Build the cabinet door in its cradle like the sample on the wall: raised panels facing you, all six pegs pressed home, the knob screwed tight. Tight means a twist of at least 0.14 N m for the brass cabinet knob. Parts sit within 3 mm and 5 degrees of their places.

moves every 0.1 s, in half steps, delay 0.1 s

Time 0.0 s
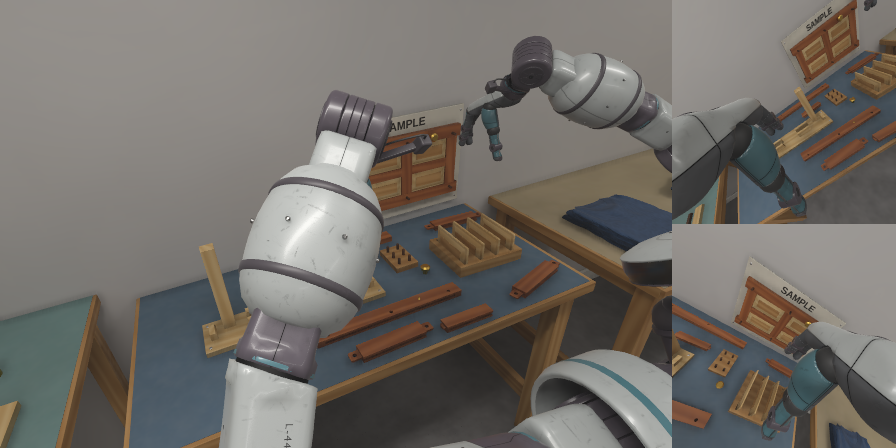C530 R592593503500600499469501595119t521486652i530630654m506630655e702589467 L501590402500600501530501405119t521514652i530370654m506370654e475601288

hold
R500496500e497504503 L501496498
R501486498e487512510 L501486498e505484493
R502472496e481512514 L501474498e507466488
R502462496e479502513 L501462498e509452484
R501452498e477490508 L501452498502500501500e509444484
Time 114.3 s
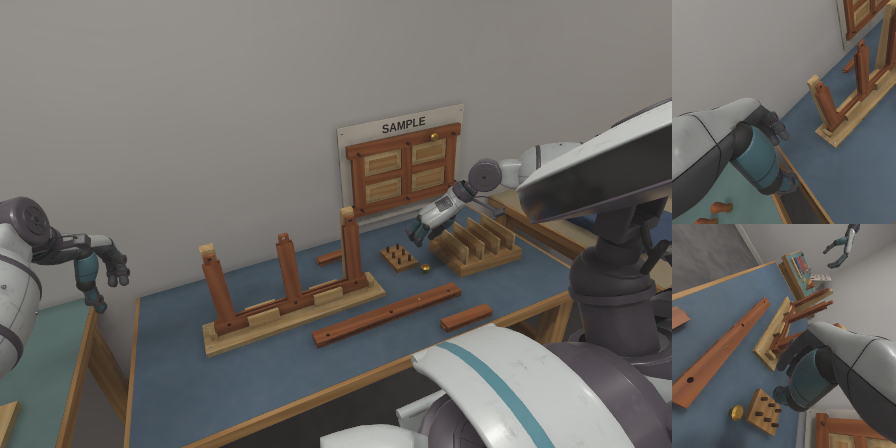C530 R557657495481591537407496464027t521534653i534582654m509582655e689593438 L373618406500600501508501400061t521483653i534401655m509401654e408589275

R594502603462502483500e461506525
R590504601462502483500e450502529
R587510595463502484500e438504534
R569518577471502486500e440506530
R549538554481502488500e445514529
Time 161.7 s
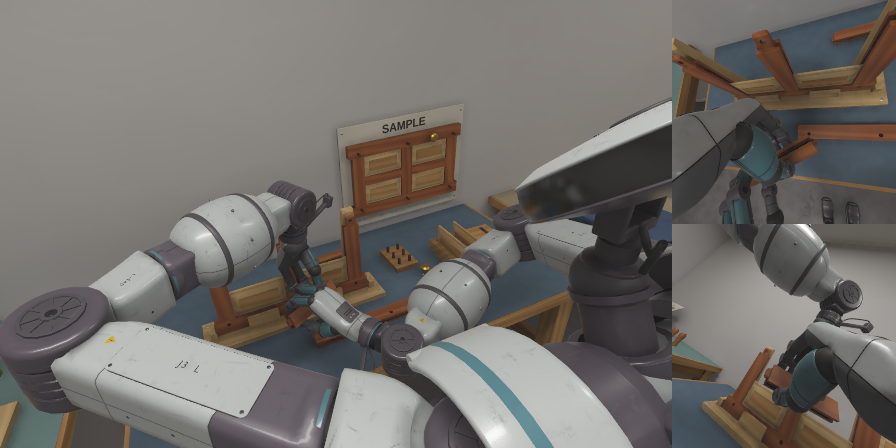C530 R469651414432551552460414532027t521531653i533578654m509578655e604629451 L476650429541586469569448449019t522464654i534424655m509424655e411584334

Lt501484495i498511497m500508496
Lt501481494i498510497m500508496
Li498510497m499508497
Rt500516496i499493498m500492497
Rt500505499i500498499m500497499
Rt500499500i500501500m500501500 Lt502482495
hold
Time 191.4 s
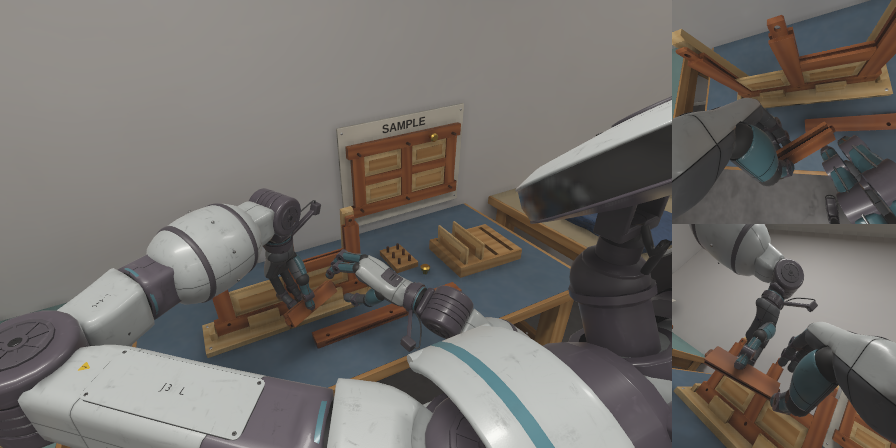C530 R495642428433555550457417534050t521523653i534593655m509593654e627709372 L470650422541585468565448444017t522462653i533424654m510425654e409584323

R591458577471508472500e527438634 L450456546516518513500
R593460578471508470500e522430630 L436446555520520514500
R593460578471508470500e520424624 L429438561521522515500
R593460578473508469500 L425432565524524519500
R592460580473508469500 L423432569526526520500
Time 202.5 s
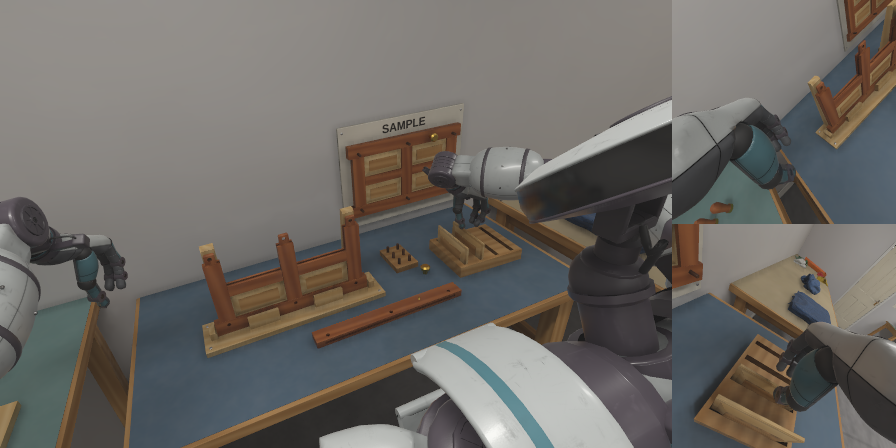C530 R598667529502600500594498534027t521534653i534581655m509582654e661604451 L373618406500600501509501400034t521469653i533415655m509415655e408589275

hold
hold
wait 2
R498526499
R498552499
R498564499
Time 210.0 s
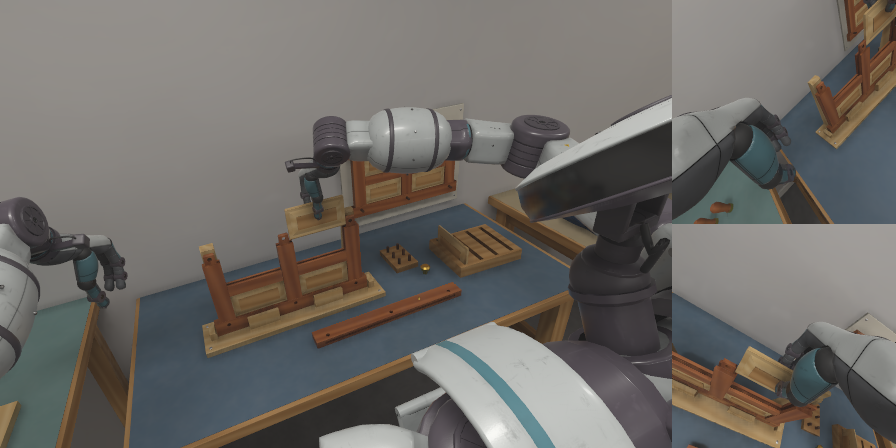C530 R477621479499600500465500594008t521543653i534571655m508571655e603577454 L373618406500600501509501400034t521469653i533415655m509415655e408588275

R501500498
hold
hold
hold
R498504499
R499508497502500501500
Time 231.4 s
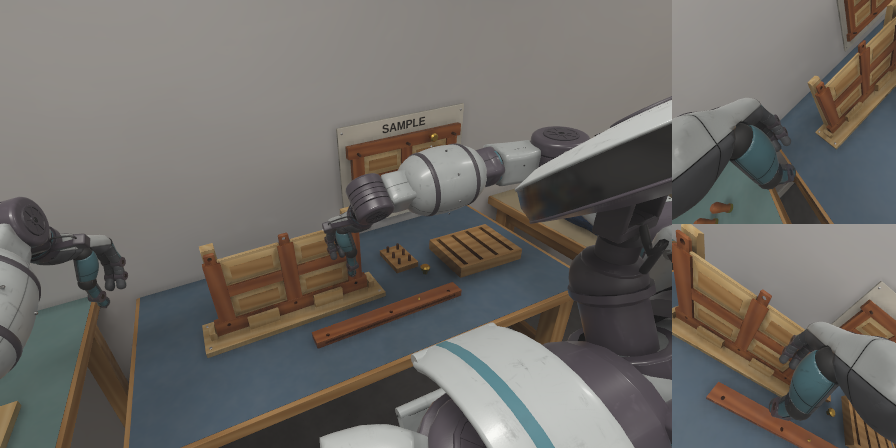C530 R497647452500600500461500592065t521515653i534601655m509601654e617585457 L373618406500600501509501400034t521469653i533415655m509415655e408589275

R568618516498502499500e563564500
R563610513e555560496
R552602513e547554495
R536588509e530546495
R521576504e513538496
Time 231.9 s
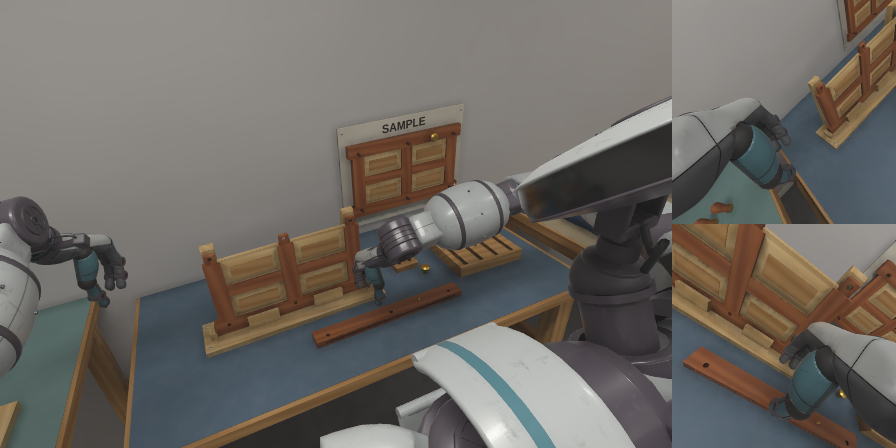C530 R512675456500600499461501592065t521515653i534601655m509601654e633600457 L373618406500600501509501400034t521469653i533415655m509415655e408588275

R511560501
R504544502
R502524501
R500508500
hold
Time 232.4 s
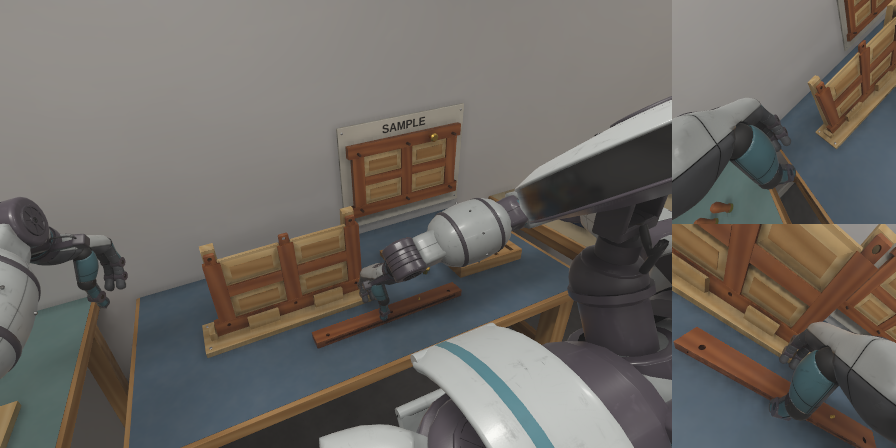C530 R514687456500600499461501592065t521515653i534601655m509601654e635608456 L373618406500600501509501400034t521469653i533415655m509415655e408588275

hold
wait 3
R498516499
R498532499
R498540499501502498500
R498534499e491514500
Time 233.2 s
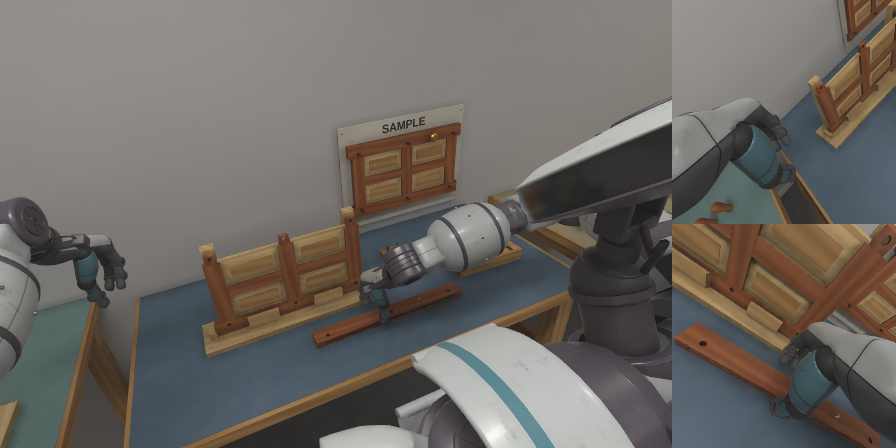C530 R514691456500600499462501592065t521515653i534601655m509601654e635610456 L373618406500600501509501400034t521469653i533415655m509415655e408588275

R498530499500500500500e494510499
R500524500
R501516498
hold
R500500500
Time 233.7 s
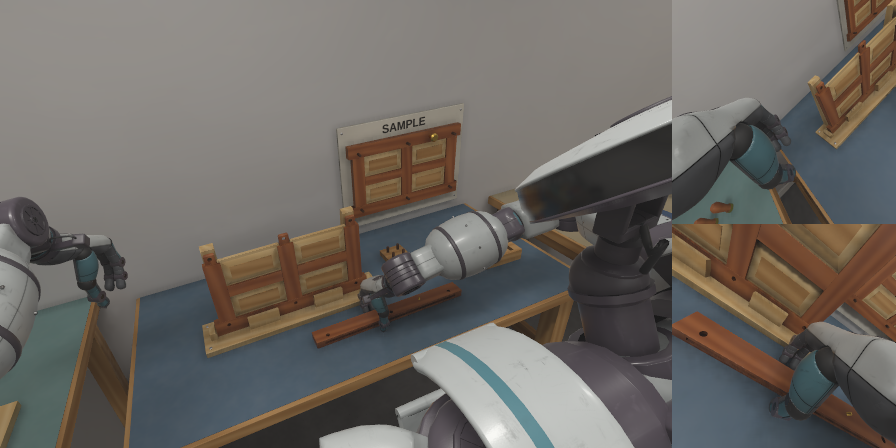C530 R514697456500600499462501592065t521515653i533601655m509601654e633614456 L373618406500600501509501400034t521469653i533415655m509415655e408588275

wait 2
Rt500505500i500497500m500497500 Lt500503500i500497500m500497500
Rt500506500i500495500m500495500 Lt500507500i500494500m500493500
Ri500495500 Lt500510500i500491500m500491500
Rt500504500i500495500m500495500 Lt500509500i500491500m500491500
Rt500503500i500495500m500495500 Lt500506500
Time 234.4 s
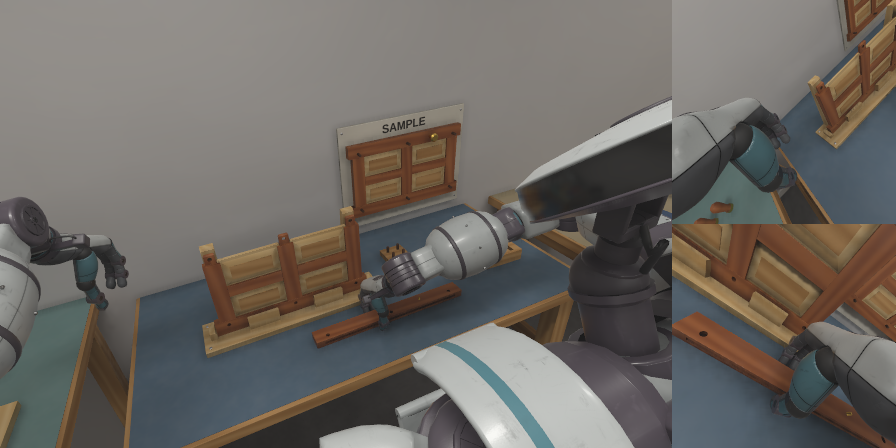C530 R514697456500600499462501592055t521520653i534596655m509596654e633614456 L373618406500600501509501400049t521477653i533407655m509407655e408588275

Rt500503500i500495500m500495500
Rt500503500i500495500m500495500
Rt500504500i500495500m500495500
Rt500504500i500495500m500495500
Rt500504500i500495500m500501500
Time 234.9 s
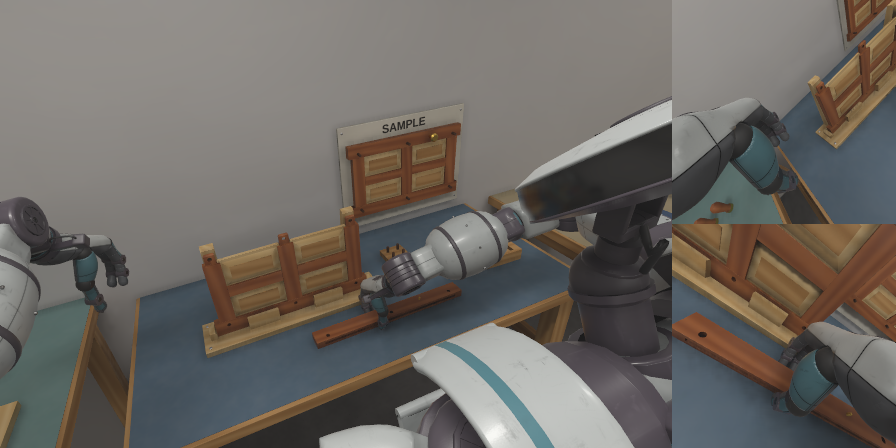C530 R514697456500600499462501592044t521525653i534589655m509589654e633614456 L373618406500600501509501400058t521481653i533403655m509403655e408588275

Ri500498500m500498500
Rt501515497i499493498m500493497
Rt502526494i499488497m500487496
Rt503530492i498486496m500487495
R499486502t503530492i498484496m499485495
R499462502
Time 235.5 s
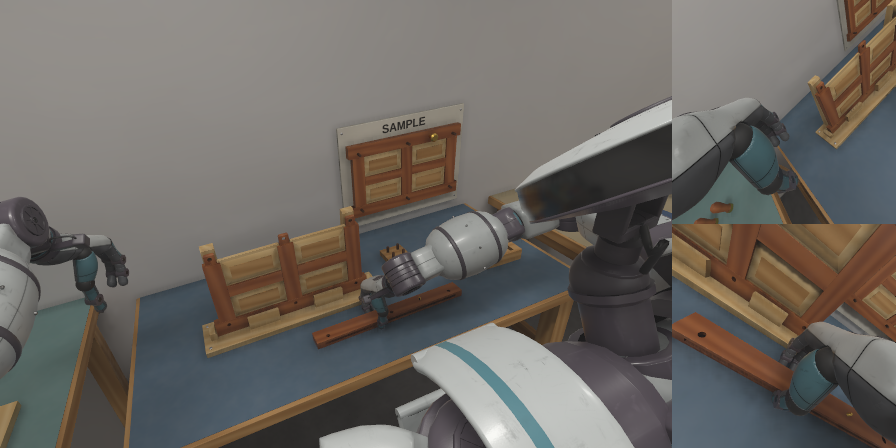C530 R514697456500600499462501592038t521528653i534587654m509587654e633614456 L373618406500600501509501400058t521481653i533403655m509403655e408588275

R500438500e504464504
R503428499e506456505
R501426498e504458504
R497432496500498500500e501462503
R487442489504496502500e496472503
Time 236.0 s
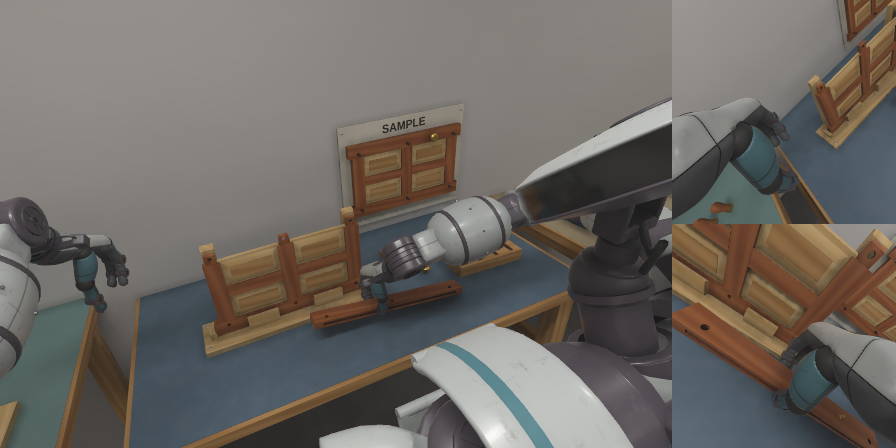C530 R514683456500600499462501592038t521528653i533586654m509586654e635606456 L373618406500600501509501400058t521481653i533403655m509403655e408589275

R475458479506492505500e487482503
R466472465508490506500e474492503
R462476463511488505500e471494504
R462476463511488505500e470494503
R464476464510488507500e472496502
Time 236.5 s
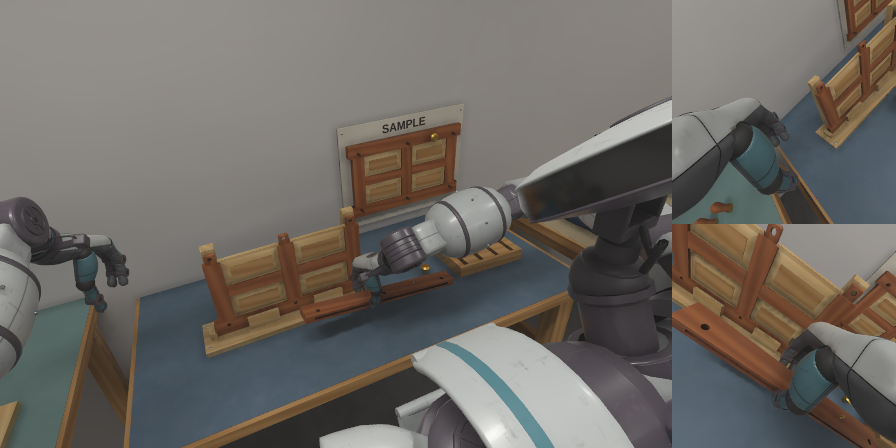C530 R508673450495600505456494589038t522527653i533586654m509586654e631602457 L373618406500600501509501400058t521481653i533403655m509403655e408589275

R464476464510488507500e470496501
R464478464510488507500e470496501
R462478463510488507500e469496500
R462478463510488507500e469496500
R462478463510488507500e470498501 L514504507495496497500
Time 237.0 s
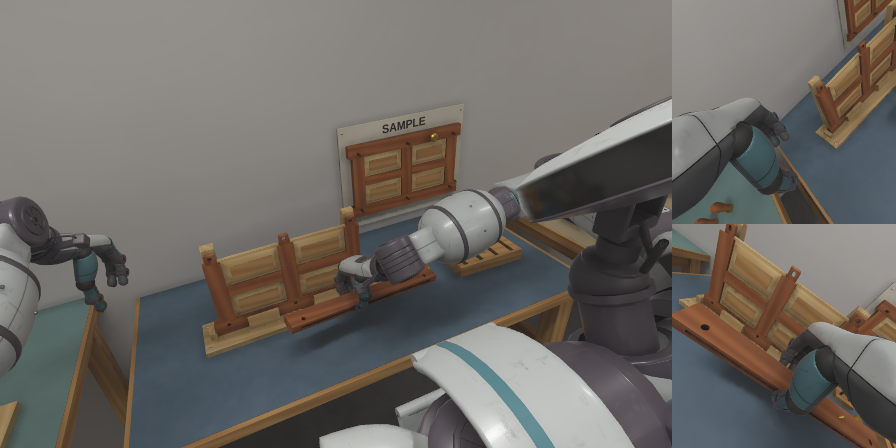C530 R498667441488598512447483583038t522527653i533586654m509586654e624601457 L373618406500600501509501400058t521481653i533403655m509403655e408588275

R464478464510488507500e469496500 L539510520486490493500
R464478464510488507500e467496499 L570516535477482488500
R465478467510488507500e467494499 L592522548470476485500
R466478465510488507500e467494499 L609526555464472482500
R466478465510488507500e468496497 L618530559461470480500
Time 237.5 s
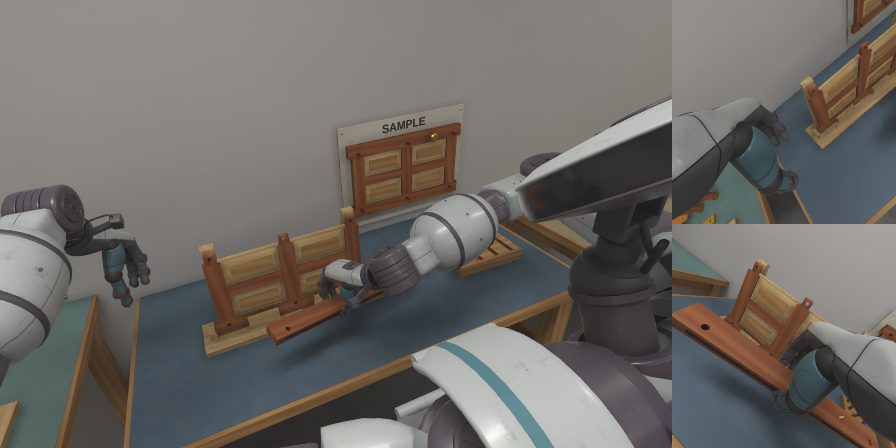C530 R488662432480596519440472575038t522527653i533586654m509586654e615600457 L386621411509599487520486403058t521481653i533403655m509403655e407586284

R464476464512488508500e466496496 L620528560460468478500
R464476464512488508500e466496496 L620532560460468478500
R464480464510488507500e466496496 L619534557460468478500
R463476466510488507500t501530492i499485496m500486495e467496495 L621532558460468478500
R464476464510488507500e467496495 L621534558460468478500
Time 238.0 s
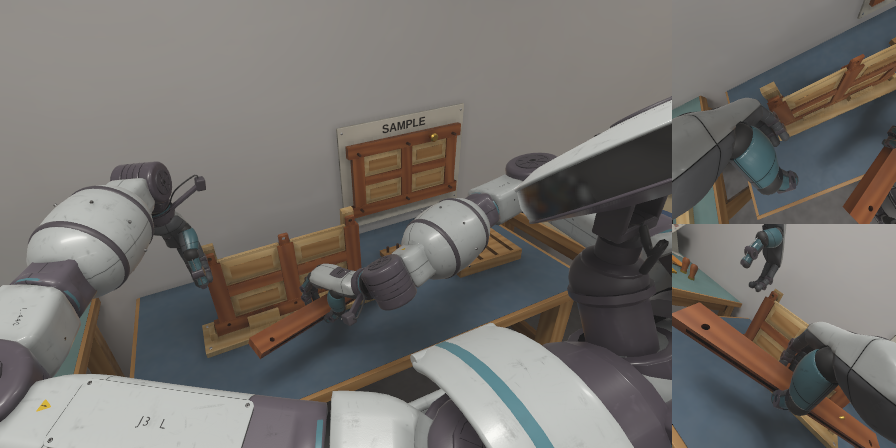C530 R478656424471592525435462565038t522527653i533586654m509586654e607599456 L418629425535585460538448423058t521481653i533403655m509403655e407581312

R464478464510488507500e465496494 L622536556459470479500
R467480468510488507500e470492496 L617536552461470480500
R471482472510490507500 L608532548465472480500
R481488479507492504500 L594532531472478484500
R490494488 L579532508483486489500
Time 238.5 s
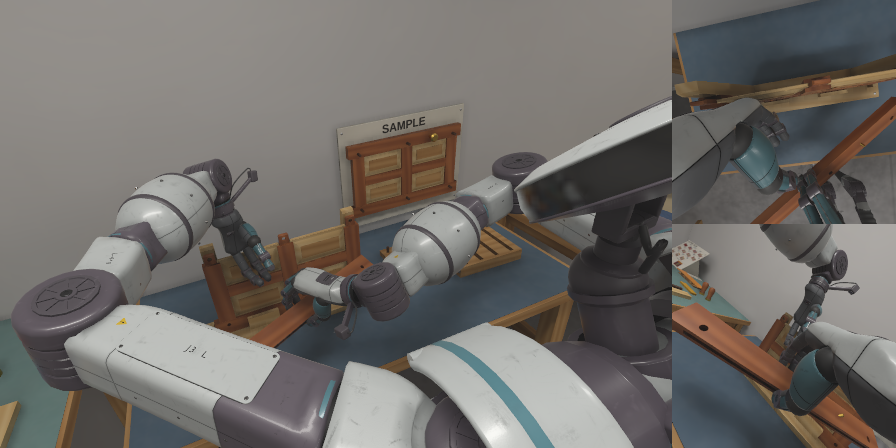C530 R469651416462588529432452555038t521527653i534586654m509586654e598598455 L449637439562558448541419459058t521481653i533403655m509403655e414582341

L559530489492492494500e501510503
R501498498 L541524480497496496500
L525514481
L512510490
hold
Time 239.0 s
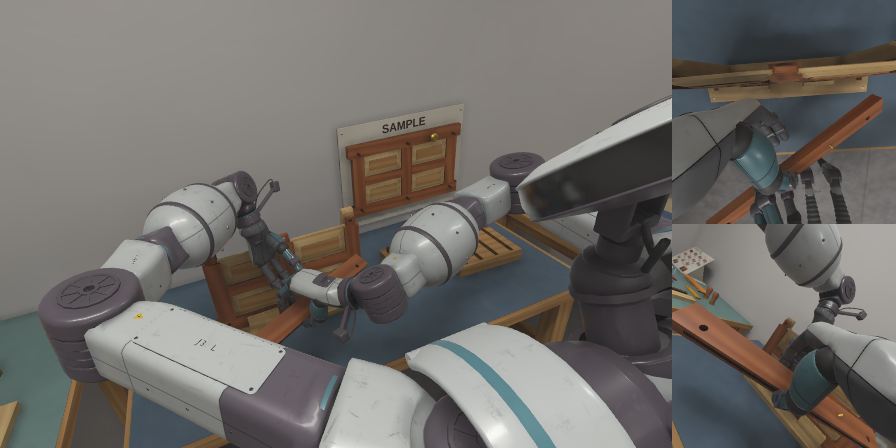C530 R468650414461587530431451553038t521527653i534586654m509586654e597598454 L464644437569550447539413469058t521481653i533403655m509403655e415585344

hold
hold
hold
hold
hold
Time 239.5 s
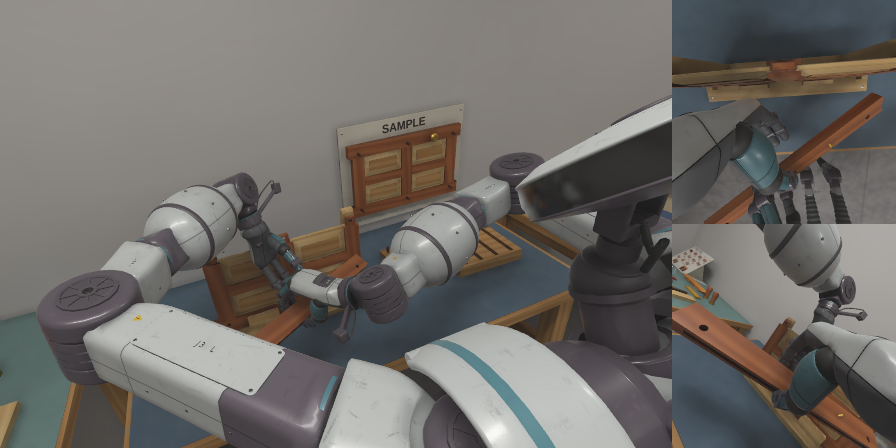C530 R468650414461587530431451553038t521527653i534586654m509586654e597598454 L465644437569550448539413469058t521481653i533403655m509403655e415585344

hold
L508514493491494504500t500495500i500504500m500504500
L517526484481488506500t500493500i500506500m500505500
L526532479482488504500i500506500m500506500
Rt503530492 L529528479490492502500t500496500i500506500m500506500
L529522479t500497500i500506500m500506500
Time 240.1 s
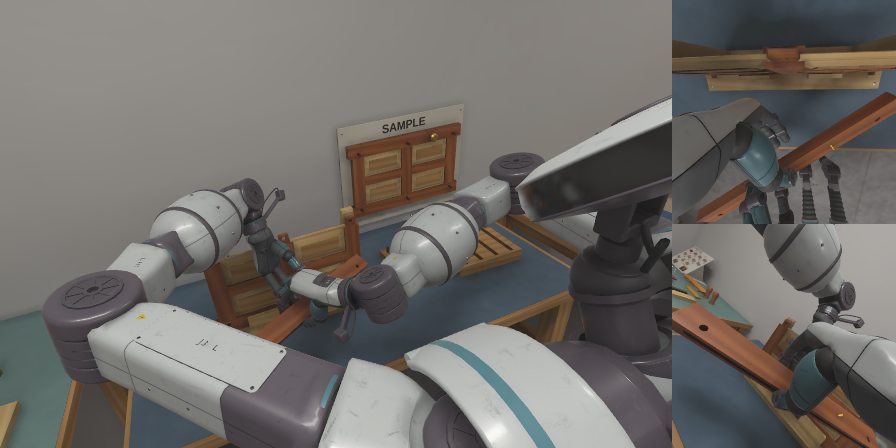C530 R468650414461587530431451553038t521527653i534586654m509586654e597598454 L468648435571547447543412480047t521475653i533408655m509408655e416586345

L525516481499500502500t500497500i500507500m500506500
L515510487t500497500i500507500m500506500
Lt500496500i500507500m500506500
L500500500t500496500i500507500m500506500
Lt500496500i500507500m500506500
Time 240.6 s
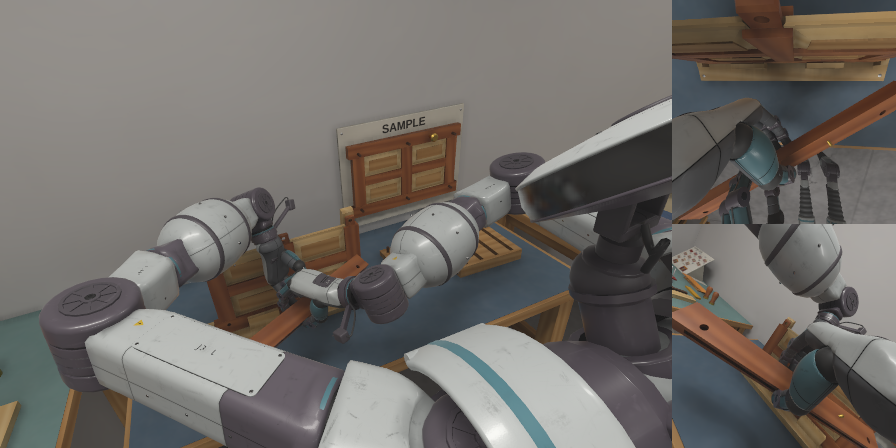C530 R468650414461587530431451553038t521527653i534586654m509586654e597598454 L473652431571546447544412481032t522471653i533419655m509417655e415588344

Lt500496500i500507500m500506500
Lt500495500i500501499m500506500
Lt500495500m500506500
Lt500498500m500501499
Lt500493498i499507499m500505497
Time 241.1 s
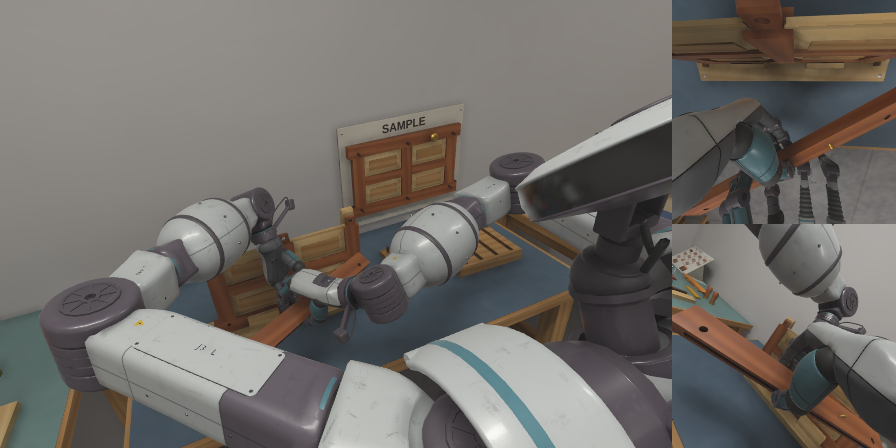C530 R468650414461587530431451553038t522527653i534586654m509586654e597598454 L473652431571546448544412481020t522465653i534424655m509425656e415588344

Lt501485496i499511498m499509496
Lt502479493i498513496m499512494
Lm499511495
R500500500t502523495i499489498m499489497 Lt502478493i498512496m499512495
Rt501508499i500496499m500496499
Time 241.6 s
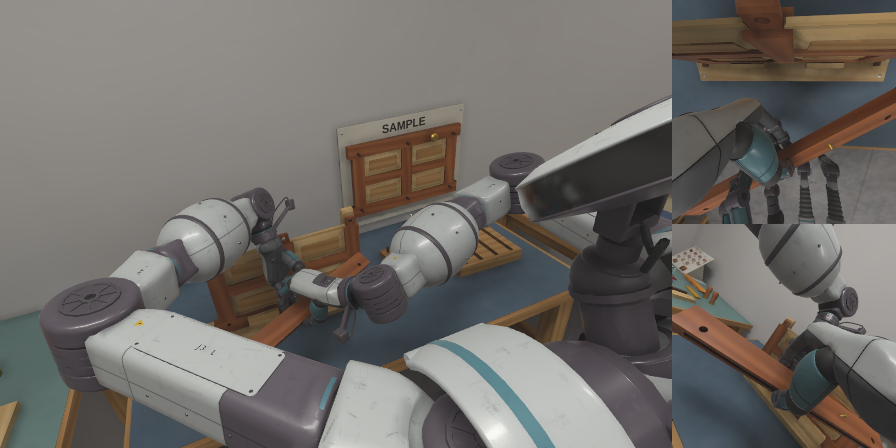C530 R468650414461587530431451553038t522527653i534586654m509586654e597598454 L473652431571546448544412481016t522463653i533427654m509426654e415588344

Rt500499500i500501500m500501500
hold
Ri500501500
Rt500500499m500501500
Rt500498500i500503500m500503500
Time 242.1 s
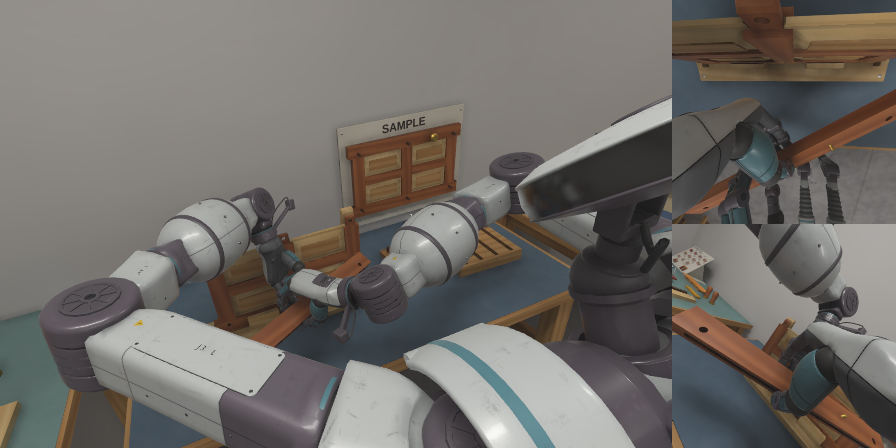C530 R468650414461587530431451553042t522525653i534588655m509588655e597598454 L473652431571546448544412481016t521463653i534427655m509426655e415588344

Rt500494500i500507500m500508500
Rt500491500i500510500m500510500
Rt500494500
hold
hold
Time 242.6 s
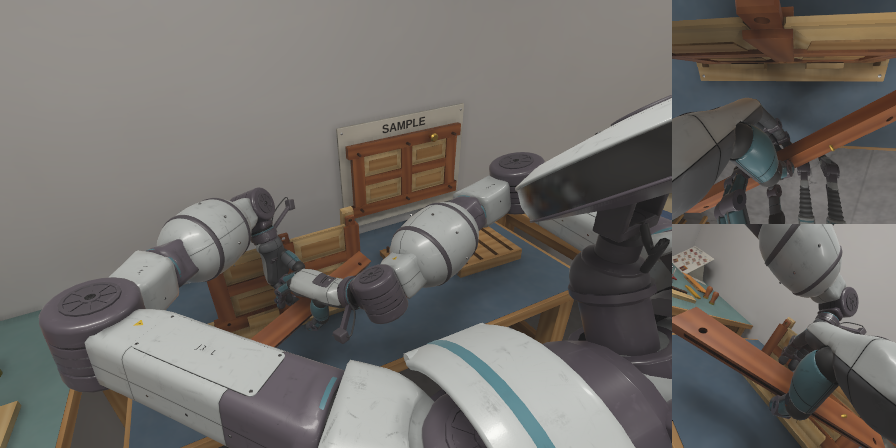C530 R468650414461587530431451553061t522517653i534598655m509598655e597598454 L473652431571546448544412481016t521463653i534427655m509426655e415588344

R503496499
R511476492
R522450487e512470504
R531428487498502499500e518450504 Le501492503
R537418494496502498500e526440502 L500496500
R541404512494504495500e547430505 L498480513508506506500
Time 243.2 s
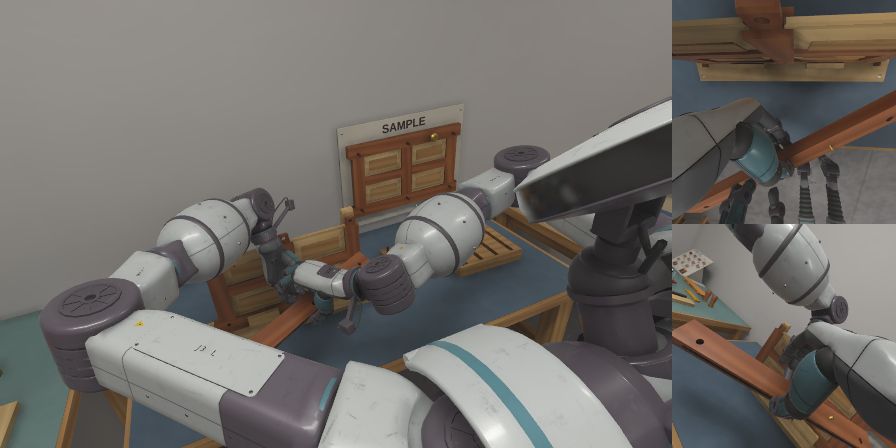C530 R472642412462587530431452553062t522517653i534599655m509599655e600592455 L473652431571546447543412482016t521463653i534427655m509426655e415588344

R548398533489506490500e562422502 L494468526519512512500
R564410555488506487500e589430502 L493450541527518518500
R582428568488506487500e612446500 L491436549533522523500
R596462577488508487500e623474499 L491428554538524528500
R601484584488508487500e628488495 L489422557542526528500
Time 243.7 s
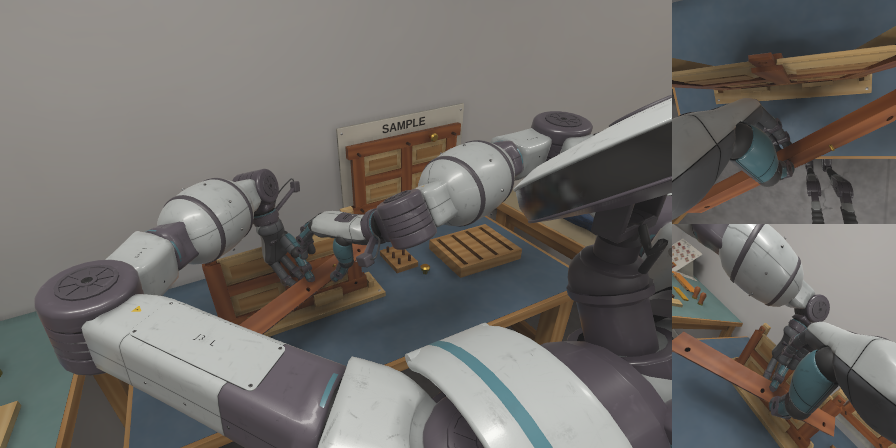C530 R487619422470592524430462560062t522517653i534599655m509599655e619576456 L470644439559563450550422461016t521463653i534427655m509426655e416580345

R601496584488506487500e633498488 L487422558544528529500
R600500586490506488500e630502482 L486426555543528530500
R600498586490508488500e621504478 L486422555544528529500
R603502585488508487500e615508472 L487428554542526528500
R603498585490508488500e609502465 L485430553542526528500
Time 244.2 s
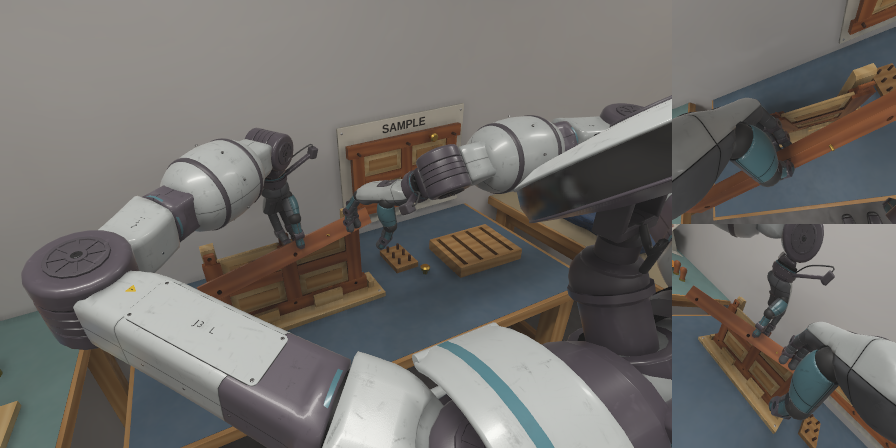C530 R513618443481597516431475568062t522517653i534599655m509599655e652575453 L465625454528591469552458425016t521463653i534427655m509426655e418570345

R603500585490508488500e601502463 L487434549540526527500
R604504583488506487500e593508462 L487448543535522524500
R602502582488506487500e584506462 L487460538529518519500
R600504582488506487500e572508464 L489492530517510511500t504478494i498512496
R597502580490506488500e562508466 L491506527509506504500
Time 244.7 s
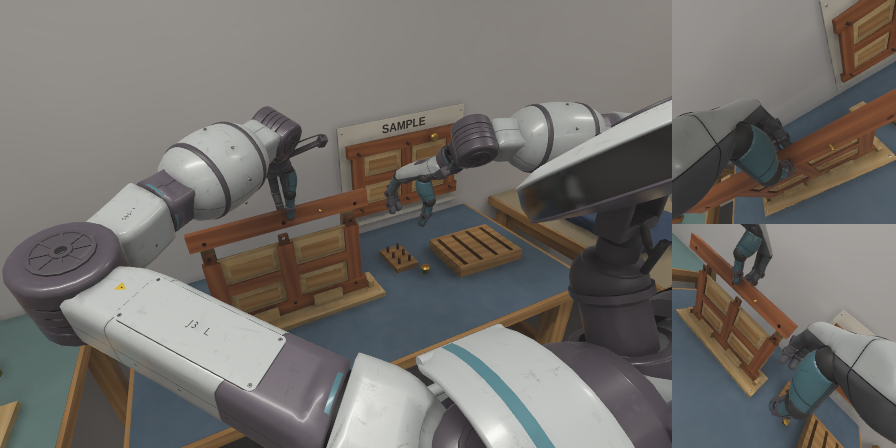C530 R540618464491599507433489573062t522517653i534599655m509599655e678577443 L461611468503600496539495408016t521463653i534427655m509426655e417566342

R586504570491506491500e550510471 L495514515504502502500
R572506556493506492500e536508478 L497508505
R551500541495504493500e523498485
R537502525e513504491
R516498513499502497500e506502496
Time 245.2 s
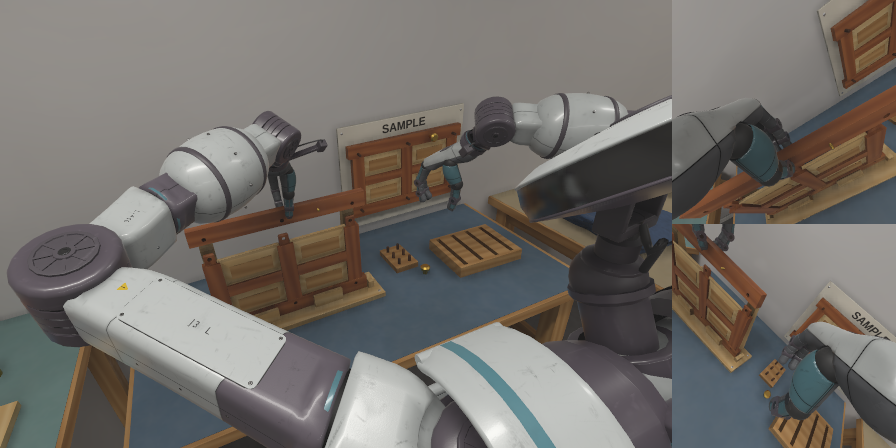C530 R561619480499600499436500577062t522517653i534599655m509599655e690579436 L460612471501600501537500407016t522464653i534427655m509427655e417567342

hold
R499500502
hold
hold
hold
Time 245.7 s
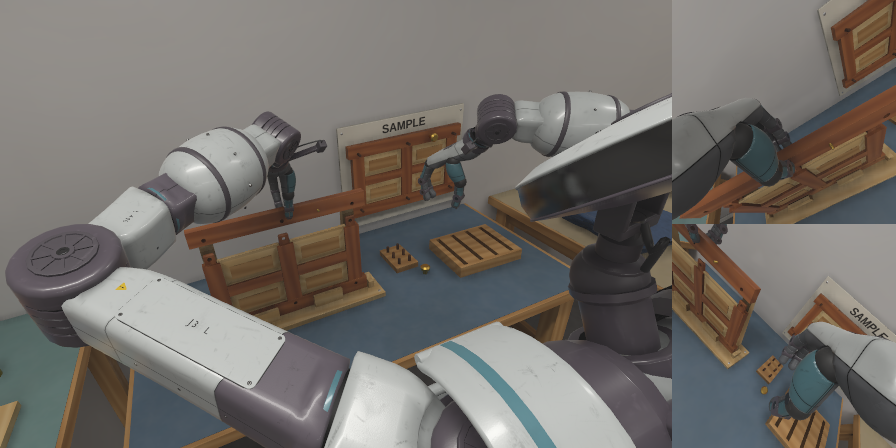C530 R563619482500600499436501577062t522517653i534599655m509599655e690579436 L460612471501600501537500407016t522464653i534427655m509427655e417567342

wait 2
L499512502500498500500
L498526504
L496530503500498500500
L496522504
L497516505500498500500
